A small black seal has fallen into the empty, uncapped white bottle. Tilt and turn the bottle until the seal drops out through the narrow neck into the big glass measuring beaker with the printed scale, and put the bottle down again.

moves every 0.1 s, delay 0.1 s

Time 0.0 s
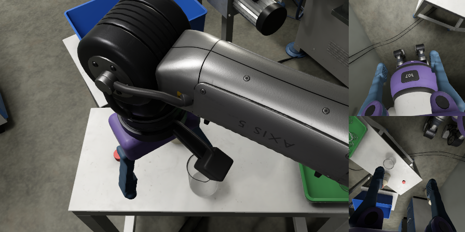C555 R487600292500600500413500450100e554555249 L407600250500600500586500550100e342563206

hold
R501503505500503502500
R502507512500507505500
R504513522501512510500
R505519531501517515500
R506523536500521517500
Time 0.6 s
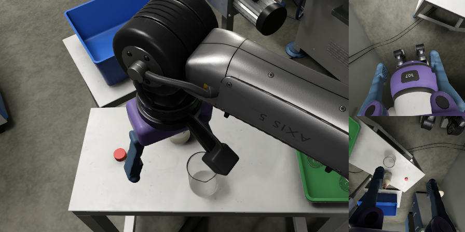C555 R488604299489599502408490462100e557560250 L406600250500600500586500550100e342563206

R507524537499522517500
R506524536498522517500
R506524535498522517500
R507524534497522517500
R507524533495522517500
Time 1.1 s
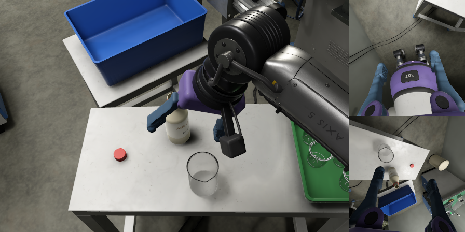C555 R492617318459591510409459502100e564582252 L407600250500600500586500550100e342563206

R507524531494522516500
R507524530493521516500
R507523528492521517500
R507523526490520516500e497526499
R507523525489519516500e497517500
